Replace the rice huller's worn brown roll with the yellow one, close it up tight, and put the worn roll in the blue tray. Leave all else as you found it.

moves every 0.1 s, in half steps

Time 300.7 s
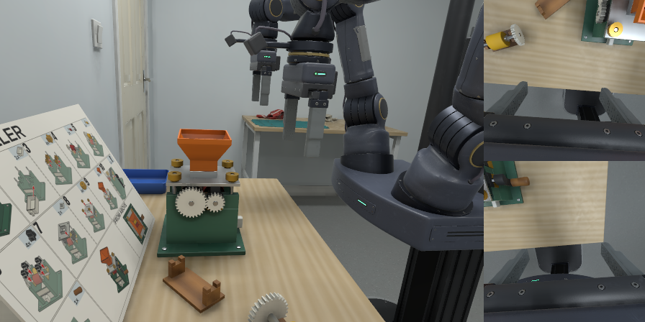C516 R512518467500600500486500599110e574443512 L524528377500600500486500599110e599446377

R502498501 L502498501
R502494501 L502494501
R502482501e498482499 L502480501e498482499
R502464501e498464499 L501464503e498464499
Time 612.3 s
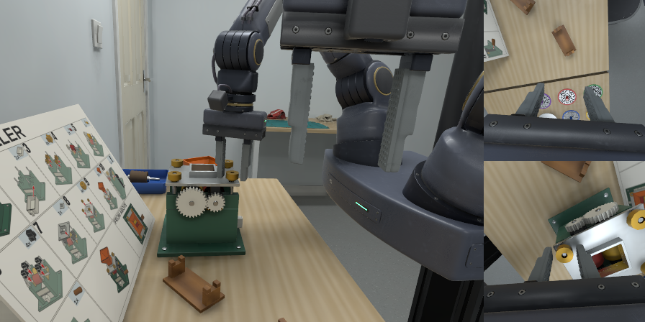C516 R498549396500600500401500514036e522440451 L520516310500600500599500488060e591426320

R502500502500386500500
R502500500500386502500
R502500500500388502500
R502498502500388500500
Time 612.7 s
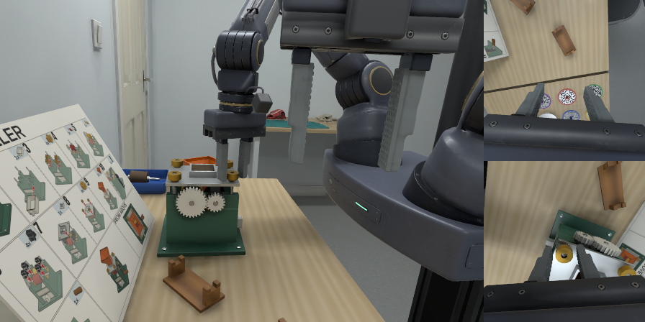C516 R498549395500600500423500436036e517444456 L520516310500600500599500488060e591426320

R500498502500386500500
R500500502500390500500
R502500502500386500500
R502498502500386500500
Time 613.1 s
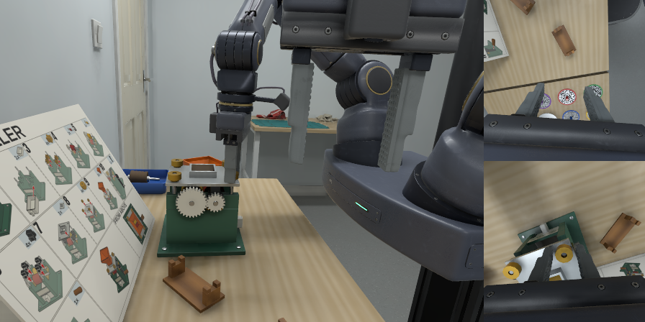C516 R497549396500600500496500400036e513449461 L520516310500600500599500488060e591426320

R502498500500394500476
R502500502500440500500e486520512
R502500502500496500500
R502500502500552500500
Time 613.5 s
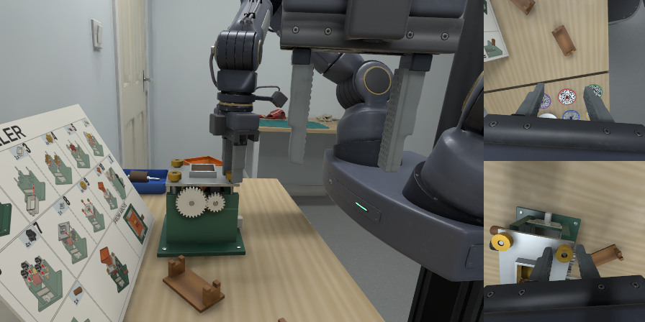C516 R498549396500600500539500408036e510453463 L520516310500600500599500488060e591426320

R502498500500592500500
R502498500500610500500
R502498500500612500500
R502498500500612500500
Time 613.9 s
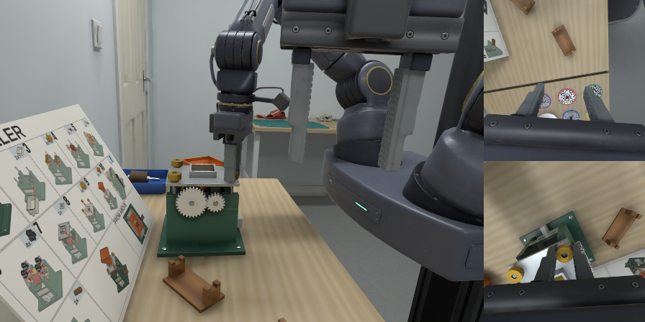C516 R498549396501600500466500406024e514447459 L520516310500600500599500488060e591426320

R502498500500612500500
R502498500500614500500
R502498500500612500500
R502498500500612500500e515482479
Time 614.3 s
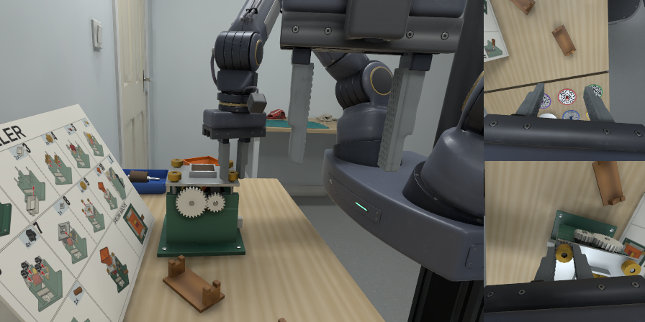C516 R498549396500600500408500461024e519442454 L520516310500600500599500488060e591426320

R502498500500612500500
R502498500500612500500
R502498500500614500500
R502498500500612500500
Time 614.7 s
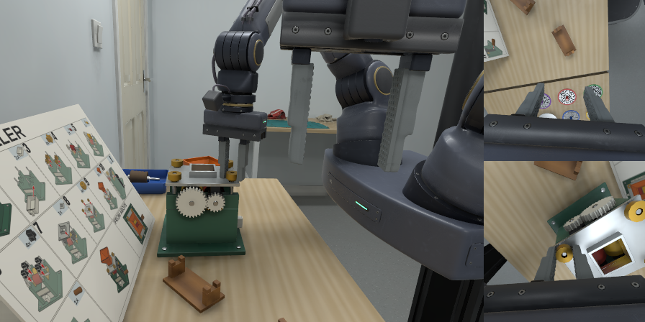C516 R498549396500600500406500534024e523438449 L520516310500600500599500488060e591426320

R502498500500610500500
R502498500500614500500
R502498500500614500500
R502498500500614500500
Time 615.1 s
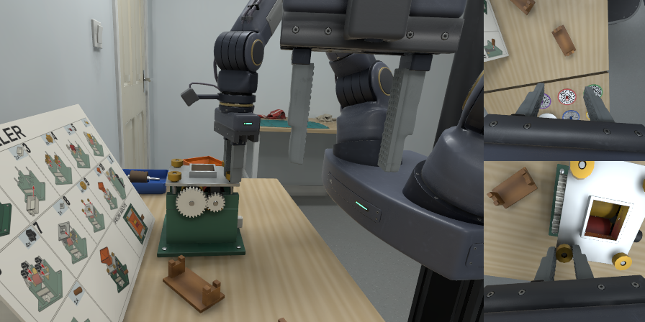C516 R498549396500600500471500596024e528435442 L520516310500600500599500488060e591426320

R502498500500614500500
R502498500500614500500
R502498500500610500500
R502498502500612502500
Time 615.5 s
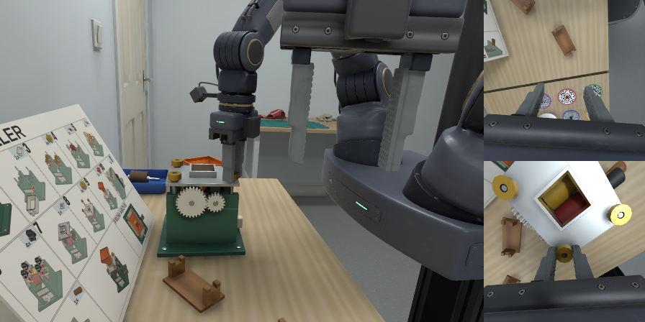C516 R498549396500600500552500586024e534433435 L520516310500600500599500488060e591426320

R502498502500612502500
R502498502500612500500e523498471
R502498502500614500500
R502498502500614500500
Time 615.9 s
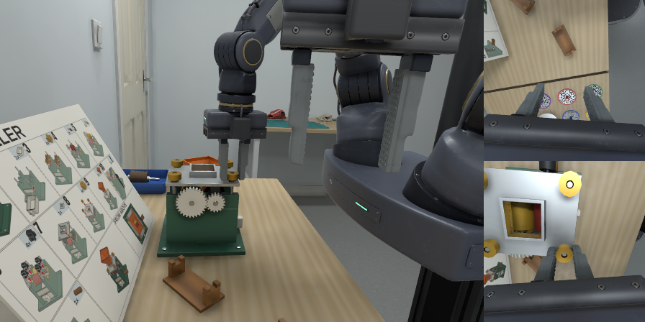C516 R498549396500600500598500520024e539432428 L520516310500600500599500488060e591426320

R502498502500606500500
R502498502500566502500
hold
R502498502500504500500
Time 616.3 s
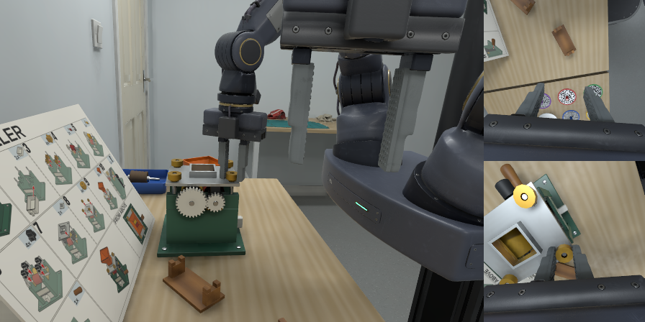C516 R498549396500600500595500469024e543433423 L520516310500600500599500488060e591426320

hold
hold
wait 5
R504498502500492500512
R504498502500478500500
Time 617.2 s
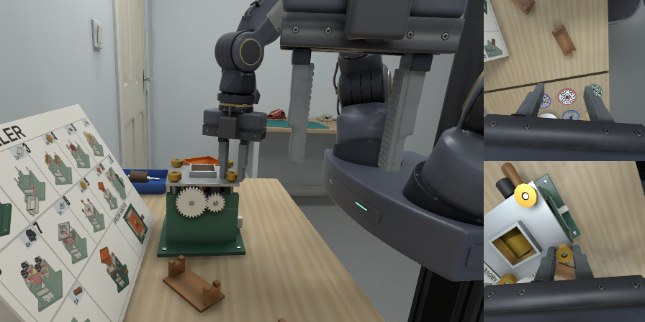C516 R498549396500600500596500473024e543433423 L520516310500600500599500488060e591426320

R504498502500444500500
R504498502500408500500
R502498502500390500500
R500498502500384500500
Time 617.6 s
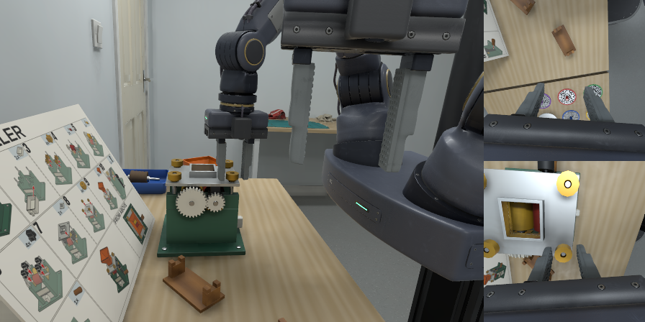C516 R498549396500600500592500538036e539432428 L520516310500600500599500488060e591426320

R500498502500388500500
R502498502500388500500
R502498502500386498500
R500500502500390498500
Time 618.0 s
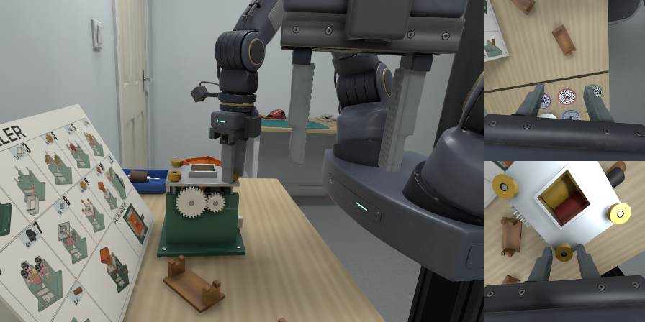C516 R498549396500600500533500594036e533433436 L520516310500600500599500488060e591426320

R500500502500388500500e467512539
R502498502500388500500
R502498502500388500500
R502500502500388500500
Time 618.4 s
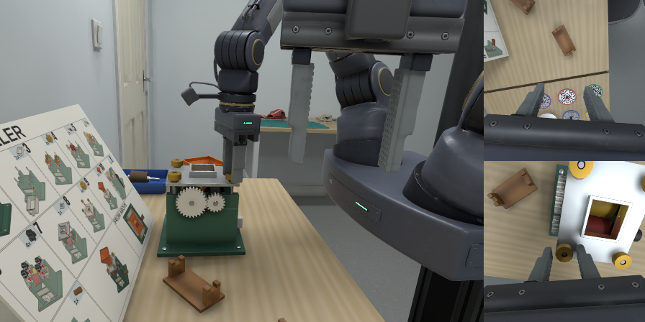C516 R498549396500600500452500588036e527436444 L520516310500600500599500488060e591426320

R502500502500388500500
R502500502500390500500
R502498502500388500500
R502498502500388500500
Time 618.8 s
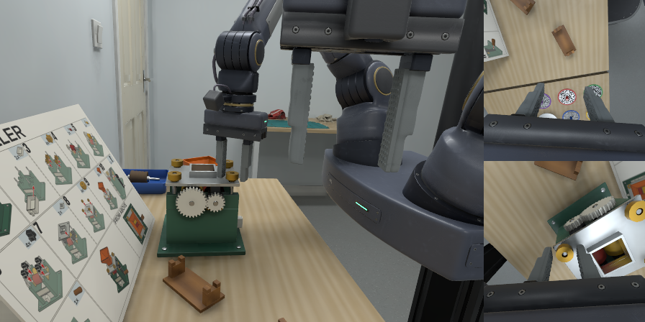C516 R498549396500600500403500524036e522439450 L520516310500600500599500488060e591426320

R502500502500388500500
R502500502500386500500
R502498502500386500500
R502498500500386500500
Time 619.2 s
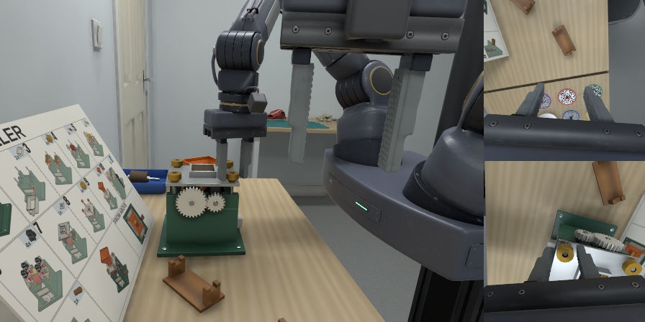C516 R498549396500600500417500444036e518443455 L520516310500600500599500488060e591426320

R500500500500386500500
R500500502500386500500
R502500502500386500500
R502498502500390502500
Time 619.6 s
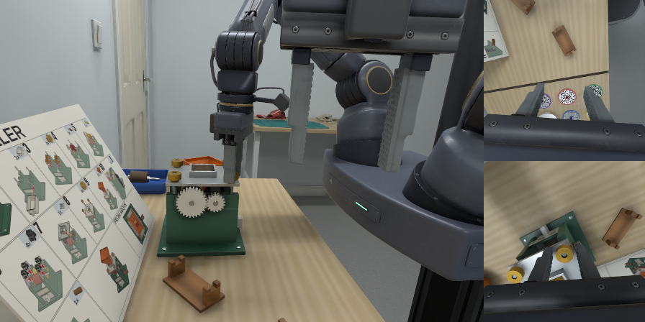C516 R498549396500600500476500403036e513448460 L520516310500600500599500488060e591426320

R502498502500388502500e479530523
R502500500500394500476
R502500502500440500500
R502498502500496500500
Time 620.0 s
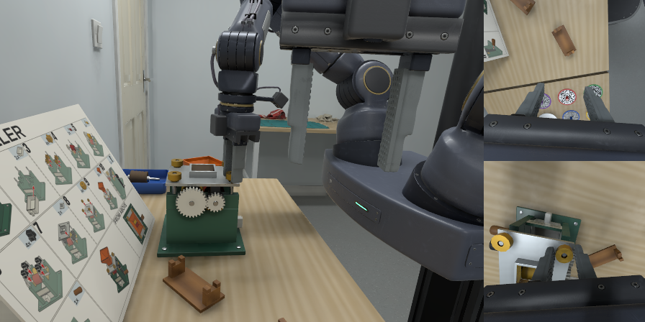C516 R498549396500600500542500409024e510453463 L520516310500600500599500488060e591426320

R502498502500552500500
R502498500500592500500
R502498500500610500500
R502498502498614500500
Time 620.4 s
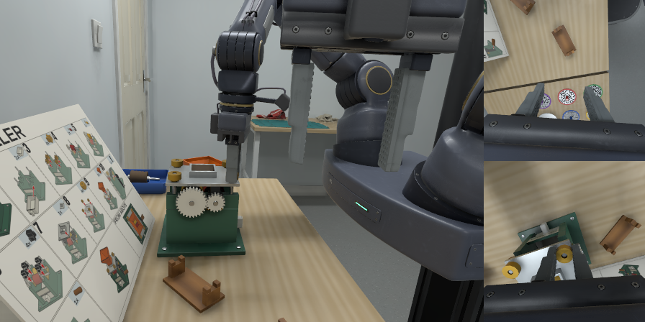C516 R498549396500600500478500403023e513449460 L520516310500600500599500488060e591426320

R502498502498616500500
R502498502500614500500
R502498502500612500500
R502498502498612500500
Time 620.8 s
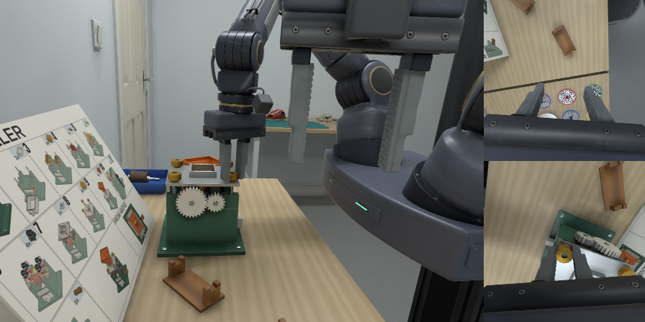C516 R498549396500600500412500452023e517444455 L520516310500600500599500488060e591426320

R502498504500614500500
R502498504500612500500
R502498504500612500500e517484479
R502498504500614500500
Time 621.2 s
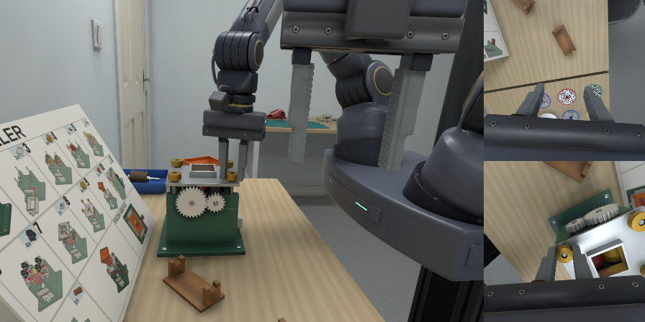C516 R498549396500600500406500533023e522440450 L520516310500600500599500488060e591426320

R504498504500616500500
R504498504500612500500
R504498504500610500500
R504498504500612500500
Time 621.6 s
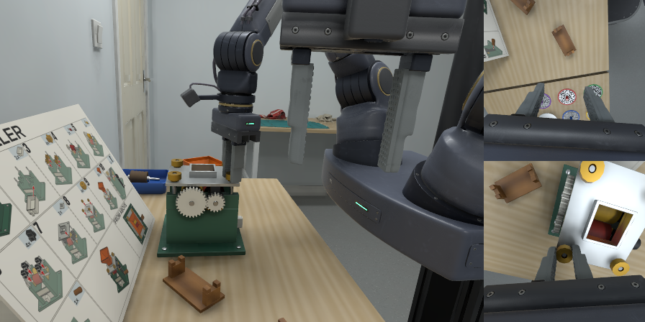C516 R497549396500600500461500592023e526436444 L520516310500600500599500488060e591426320

R504498502500612500500
R504498502500612500500
R504498502500614500500
R504498502500614500500
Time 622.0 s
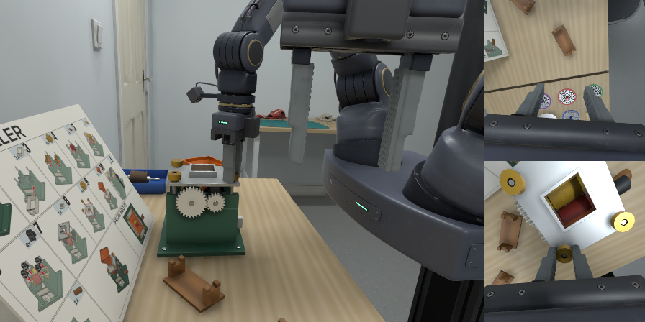C516 R497549396500600500542500591023e532434437 L520516310500600500599500488060e591426320

R504498502500612500500
R504498502500614500500
R504498502500612500500e523496469
R504498500500610500500
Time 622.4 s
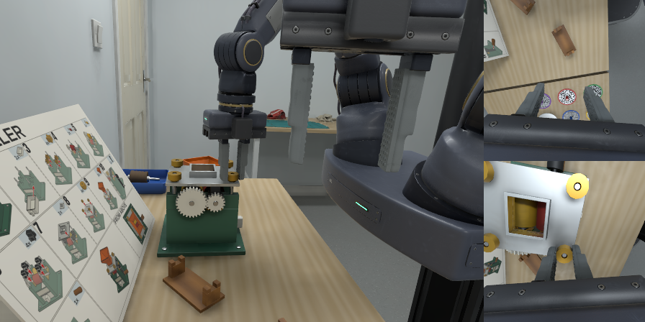C516 R498549396500600500596500529023e537432430 L520516310500600500599500488060e591426320

R504498500500610500500
R504498500500604500513
R504498500500562500500
R502498500500510500500
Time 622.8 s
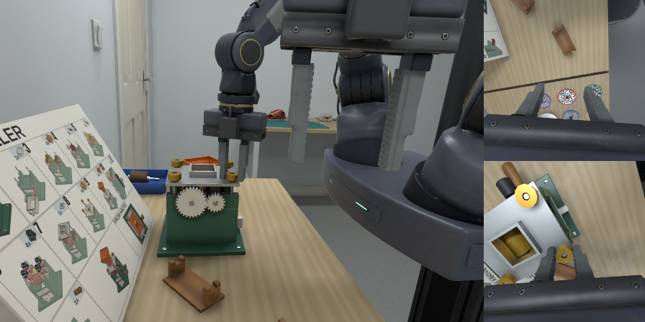C516 R498549396500600500596500472033e542432423 L520516310500600500599500488060e591426320

R502498502500450500500
R502500502500408500500
R502500502500390500500
R500498502500386500500
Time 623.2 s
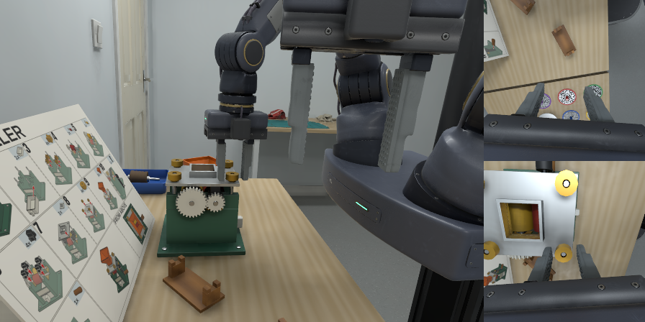C516 R498549396500600500593500537036e539432428 L520516310500600500599500488060e591426320

R500498502500386500500
R502500502500388500500
R502500502500390500500
R502498502500388500500e469510541
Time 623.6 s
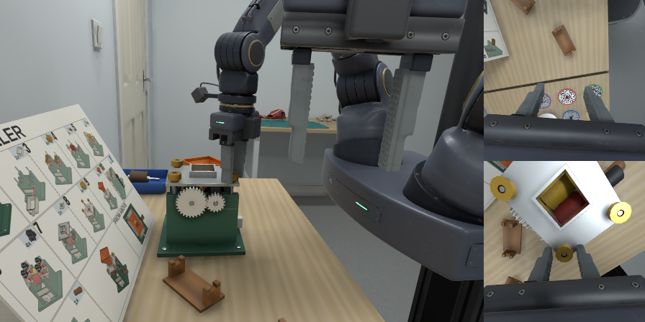C516 R498550396500600500536500593036e533433436 L520516310500600500599500488060e591426320

R502498502500386500500
R502498504500386500500
R502500502500386500500
R502500502500386500500
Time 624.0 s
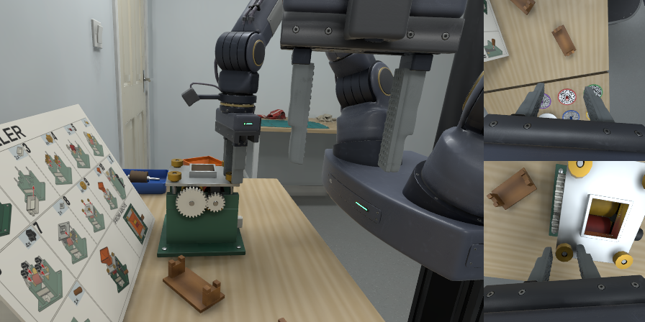C516 R498549396500600500453500588036e527436444 L520516310500600500599500488060e591426320

R500500502500390500500
R500498502500390500500
R502498500500388500500
R502498500500388500500
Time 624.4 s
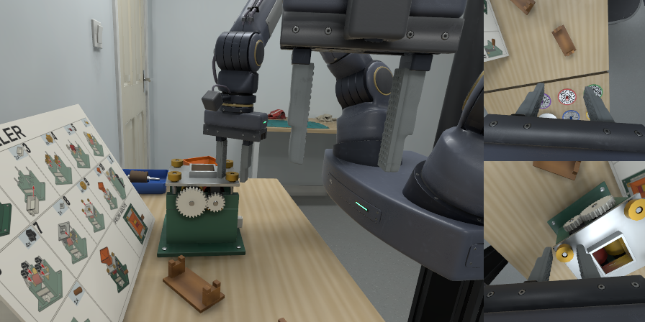C516 R498549396500600500403500526036e522439450 L520516310500600500599500488060e591426320

R502500502500386500500
R502500502500386500500
R502500502500388500500
R502498502500388502500
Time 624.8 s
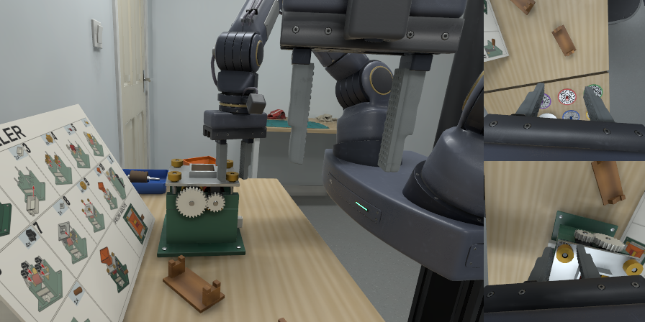C516 R498549396500600500416500446036e517443455 L520516310500600500599500488060e591426320

R500498502500386502500
R502498502500394500500
R502500500500434500500
hold
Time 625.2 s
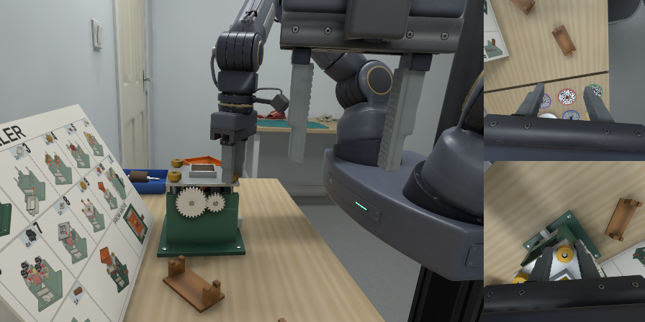C516 R498549396500600500463500407036e514447459 L520516310500600500599500488060e591426320

R502498500500496500500
hold
hold
R500500502500508500476
R500500502500522500500
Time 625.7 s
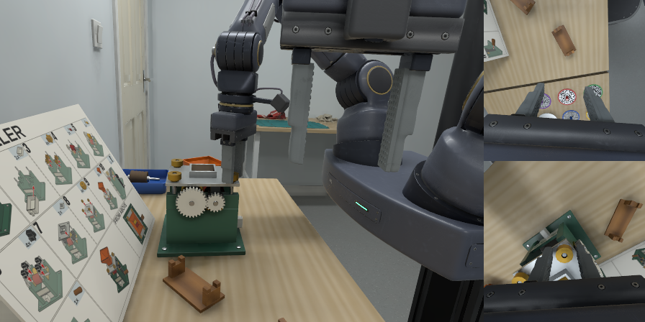C516 R498549396500600500461500408036e514447459 L520516310500600500599500488060e591426320

R502498502500556500500e506492494
R502498502500592502500
R502500502500610500500
R502500502500612500500
